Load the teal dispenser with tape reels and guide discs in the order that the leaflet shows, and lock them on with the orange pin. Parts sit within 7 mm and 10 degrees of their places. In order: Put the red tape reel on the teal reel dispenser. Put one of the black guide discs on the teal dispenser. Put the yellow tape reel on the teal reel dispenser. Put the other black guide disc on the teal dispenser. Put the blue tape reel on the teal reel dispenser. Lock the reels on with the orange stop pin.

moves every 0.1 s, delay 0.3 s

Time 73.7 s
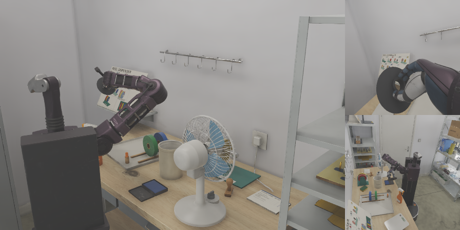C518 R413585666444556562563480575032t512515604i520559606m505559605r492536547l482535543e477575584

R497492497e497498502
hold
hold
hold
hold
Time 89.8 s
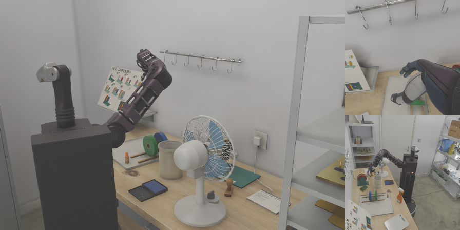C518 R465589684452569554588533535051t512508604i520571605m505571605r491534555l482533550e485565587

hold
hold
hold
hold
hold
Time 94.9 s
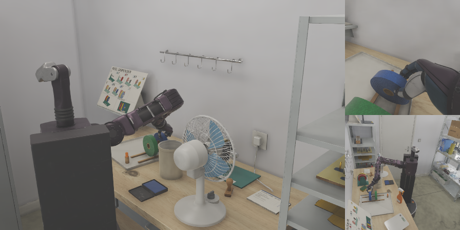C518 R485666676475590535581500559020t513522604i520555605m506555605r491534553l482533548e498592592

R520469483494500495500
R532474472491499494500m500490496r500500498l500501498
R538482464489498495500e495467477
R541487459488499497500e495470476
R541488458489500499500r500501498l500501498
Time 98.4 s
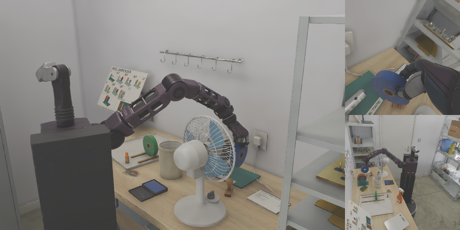C518 R576645589508598519577506436020t513522605i520554605m505554605r492535547l482535543e500571565

R501509511502504497500
hold
hold
hold
hold
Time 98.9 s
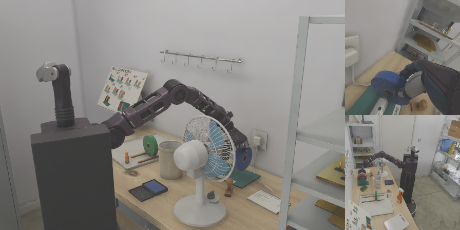C518 R579653598522595521569500427020t513522605i520554605m505554605r492535547l482535543e501578575

R495498505500499499500
R491498509499498499500
R490498511
R490498510
R490498510500500501500
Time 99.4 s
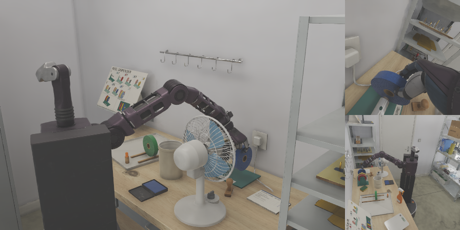C518 R578653599523595522569500428020t513522605i520554605m505554605r492535547l482535543e500577576

R489498511
R488498513499500502500
R488499513498500502500
R491499510t500518495i499492497m499491497r500501500
hold
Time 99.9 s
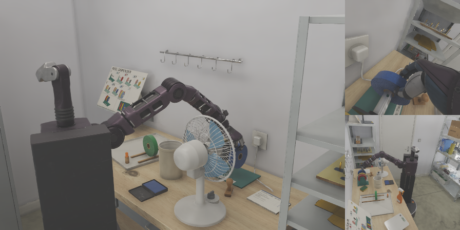C518 R574653605522595521570500429020t513522605i520554605m505554605r492535547l482535543e499576578

hold
hold
R498499500t501509498i499496499m500495498e499502504
R497499501t501500500i500500501m501500500
Rt500498500i500502500m500502500
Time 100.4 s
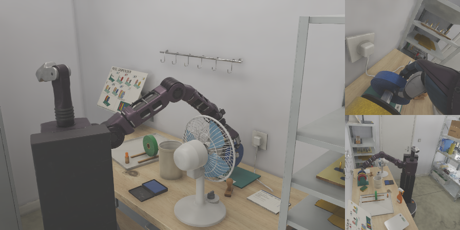C518 R571653608520596519570500428020t512522605i520554605m505554606r492536547l482535543e499577579

R497499501t500496500i500504500m500504500
R497499501t500491499i500511499m499512499r500500501l500500501
R497499501t500479499i500522499m500522499r500500503l500498504
R496497501503499503500t500477500i500523500m500524500r500499503l500499503
R495495500506498506500t500483500m501518500r500498506l501499505
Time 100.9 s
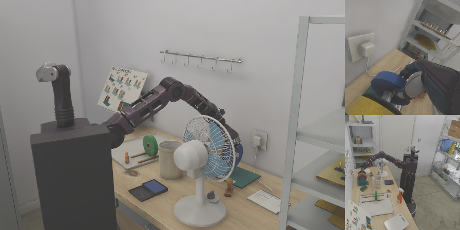C518 R571653608520596519570500429026t512518605i520557605m505557606r492536547l482535543e498576580

R495493500507497507500i500509500r500499503
R495493501508496507500t500492498l501499503
R494494502508496507500t500491498r500500502l500499502
R495497502508497508500t500496499l500500501
R496499502508497508500l500500501
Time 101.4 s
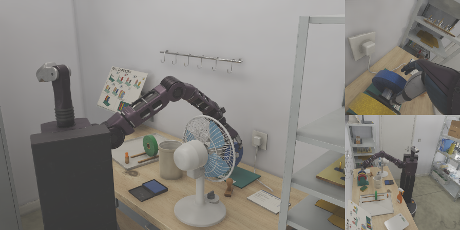C518 R569651608512596527571510431071t512500606i520583605m505584606r492535553l482533548e499574574

R497500501508497508500t500501500r500500501
R497501501508497507500
R497503502508497507500r500499501
R497504503508497507500
R497505504507497507500
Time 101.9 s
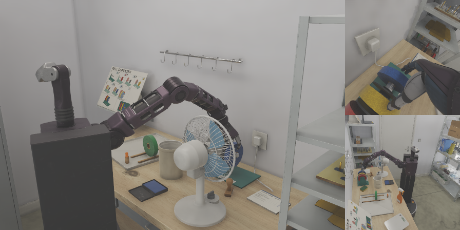C518 R567650610498592540573529438077t512494604i520584605m505584606r492534554l482533550e503575566

R494503506504498505500
R490501510502499502500
R487500512
R488500512i499500500
R492500507
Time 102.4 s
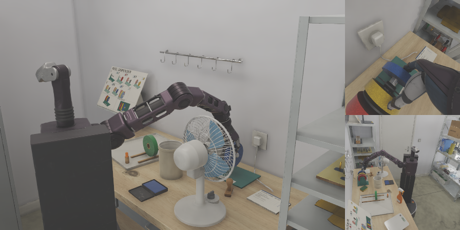C518 R565652612486586549571543444077t512494604i520584605m505584605r492534555l482533550e506579562

hold
R498499501
Ri500499501
hold
R499494497499500499500t500513500i500499500
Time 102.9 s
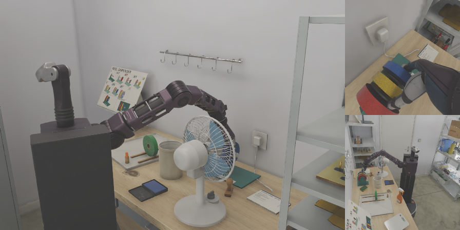C518 R562652616487586549572543445078t512494604i520585605m505585605r492534555l482533550e505577563

R500484492497501497500i500501500m499500500
R499474491496498496500t500512500m500501500
R494469497497491497500t500512500m500501500
R488470506498484500500t500503500i500496500m500497500
R481475515498480502500t500508500i500492501m500493500r500501498l500500499
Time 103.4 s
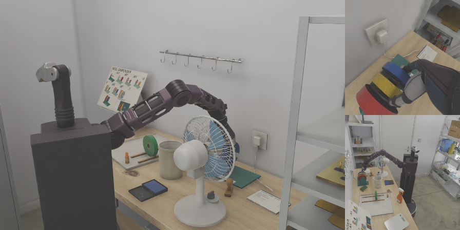C518 R563648614489588547572540443067t513505604i520586605m505585605r492533555l482533550e503574562

R475481521498479503500t500504500i500491500m500490500r499500500l500500501
R471484525499479503500i500490500m500488500r500500501l500500501
R467487526500479503500t500502500i500491499m500488500r500500501l500500501
R464489527501479502500i500490500m500488500
R462492527502479501500i500490500m500495500
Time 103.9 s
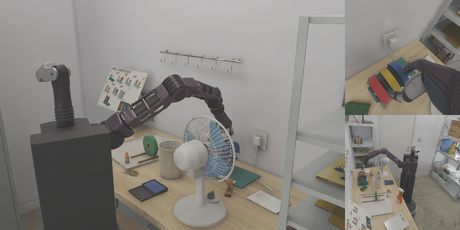C518 R554636619476589538585538465050t513515604i520578606m505577605r492534555l482533550e501570559

R460494527502479501500i500495500m500495500
R458497526503479501500i500495500
R458500525504480500500t500506499i500498499m500495499l500500499
R457502523505480499500t500499500i500499500m500499500
R456504522505480498500t500499500i500499500
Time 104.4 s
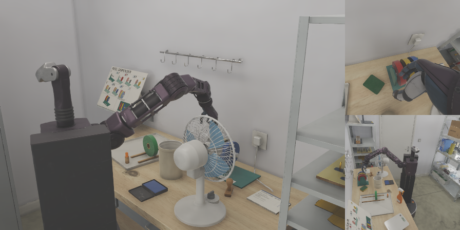C518 R536632631462588529591541497036t513516604i520565606m505565606r492534555l482533551e500569560

R456506520505480497500
R456508519505480497500
R457509518506480497500
R457510516506480497500e499501508
R457512514506480496500
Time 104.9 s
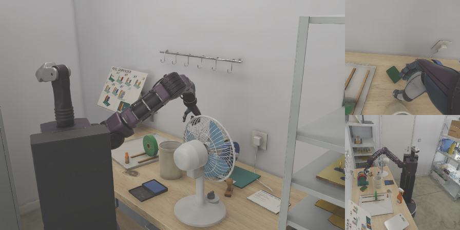C518 R515634642456587521588537531034t513516604i520562605m505563605r492534555l482533550e499568561

R457513512505480495500
R458514510505481495500
R458514509506481496500
R459515508506480496500
R459516506505480496500
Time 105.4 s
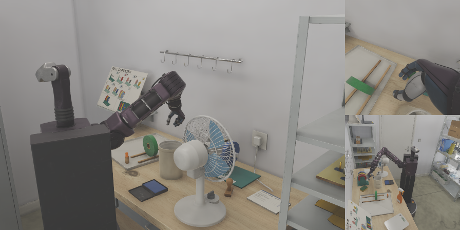C518 R494639649457589513574526562034t513516604i520562605m505563605r492534555l482533550e498568566

R460517505505480496500
R461517504505480496500
R462517502505480496500
R462518501504480496500
R463518499504480496500
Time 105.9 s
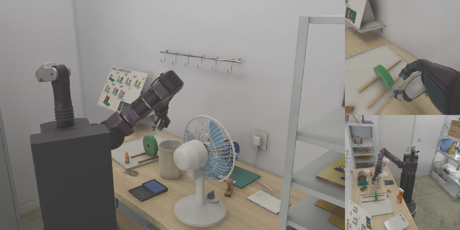C518 R475647652460591507550515585034t513516604i520562605m505563605r492534555l482533550e496569573

R465519498504480497500
R467519497504479498500
R468519497503479498500
R469519496503479498500
R470520496503480499500
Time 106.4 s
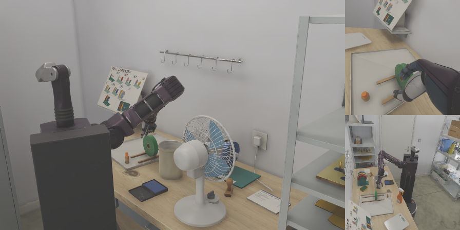C518 R457657651464593501519506598034t513516604i520562605m505563605r492534555l482533550e499579581

R474520495503481500500
R479519495502482500500
R484516496502485500500
R490512497501490500500
R495507498501495500500
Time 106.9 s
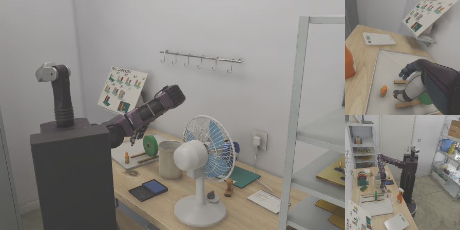C518 R444666649467594493484502599034t513516604i520562605m505563605r492534555l482533550e499588588

hold
hold
R499499500
hold
hold
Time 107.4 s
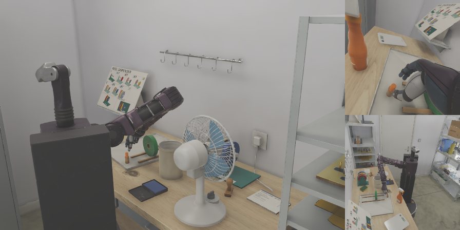C518 R440671648469594491472500596034t513516604i520562605m505563605r492534555l482533550e498589591

R497506499500499499500t500505500i500495500m500495500
R495513498
R494517498i500495500m500495500
R495515498t500504500i500495500m500494500
R495512498t500504500i500495500m500495500
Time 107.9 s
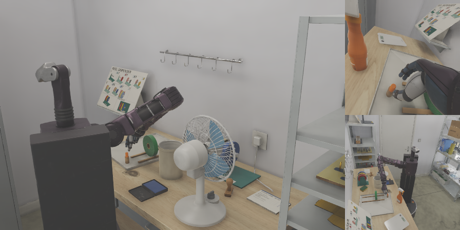C518 R440672648469595490471500596030t513518604i520560605m505561606r492534555l482533550e498592592

R495509499i500495500m500494500
R497506499t500504500i500494500m500494500
Rt500504500i500495500m500494500
Rt500504500i500494500m500494500
Rt500504500i500494500m500494500
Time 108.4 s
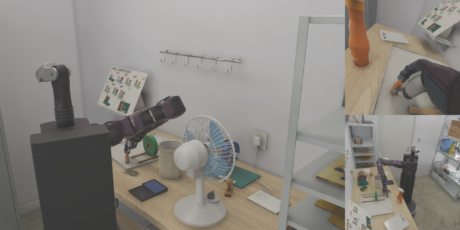C518 R438678648469595490471500596016t513524604i520553606m505553606r492534555l482533550e500601592

Rt500501500i500496500m500498499
Rt500506498i499497498m500497497
Rt501512496i499496497m500495496r500500498l501501498
Rt501516495i499495497m500494497
Rr500500497
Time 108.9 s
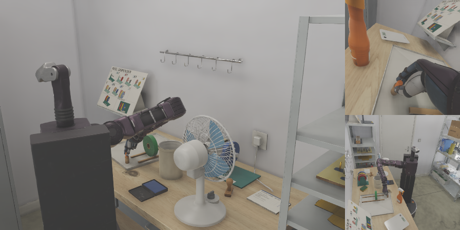C518 R438679648469595491471500596010t513525605i520547606m505548606r492534555l482533550e500601592

R498494499t501514496i499494498m499493497l500500498
R498483499m499492497r500500498
R499472500500501500500i498493498r500500498l500500498
R502466500500502501500e490459495
R512465502501505503500r500500498l500501498e492457488
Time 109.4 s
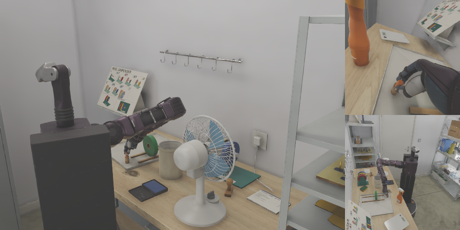C518 R438678647469595491471500596008t513528604i521548605m505548606r492534552l482534547e500599592

R529467505503509507500e494458481
R545471507504512510500r500500498l500501498e492460479
R555476507505513512500e488463483
R559479505504513512500e487470488
R560481502504513511500r500501499l500500499e491480491
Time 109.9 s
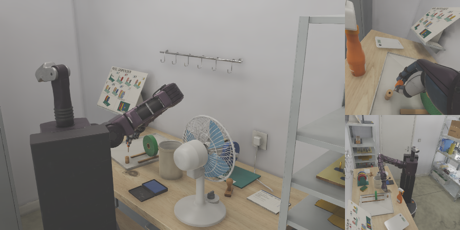C518 R445662649462593496480496598007t513527604i520547606m505548606r492534550l482534545e497579585

R559482498503512511500
R560484495502512511500
R558485491501513510500
R558486488500513509500t502513495r499501499
R556485484499513508500
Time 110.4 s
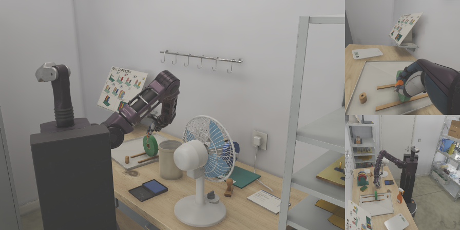C518 R474651652445583512503488599007t513527604i520547606m505548606r492535548l482535543e494570579

R555486481498513507500
R553486478498513505500
R553486474497513504500
R552486471496514503500
R550487468495514502500
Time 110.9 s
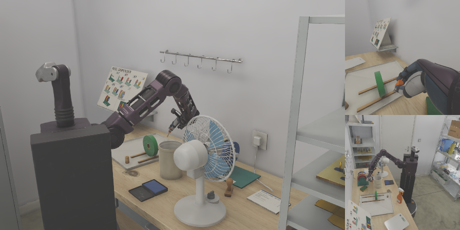C518 R502644645438575524526491596007t513527604i520547606m505548606r491536547l482535543e495569575

R547488466495514501500
R546488463494513500500
R545488462493514498500
R543489460492514497500
R541491458491514495500
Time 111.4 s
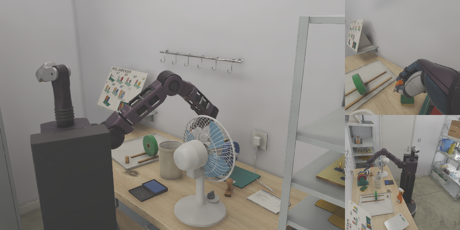C518 R528637631441574533548500588007t513528604i520547606m505548606r491536547l482535543e496568570

R541492457491514494500
R540494458491514492500
R541497458490515490500
R540503463490516489500
R539508472490516489500
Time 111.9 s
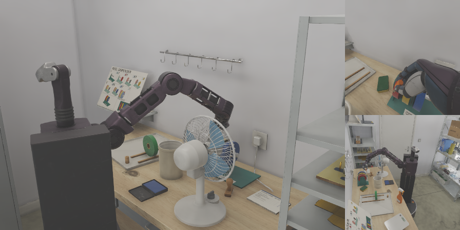C518 R551633611454582535568506573007t513528604i520547606m505548606r491536547l482535543e497568567

R538517487491516489500
R535527506493515490500
R527531519495512493500t501512496
R516526523497508496500
R506517517499505498500
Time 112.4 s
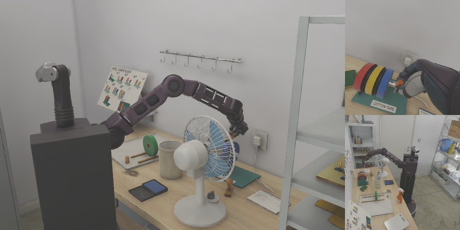C518 R572637597478593530585503552007t513528604i520547606m505548606r491536547l482535543e501574570

hold
R498501502
R498500501500500499500
hold
hold
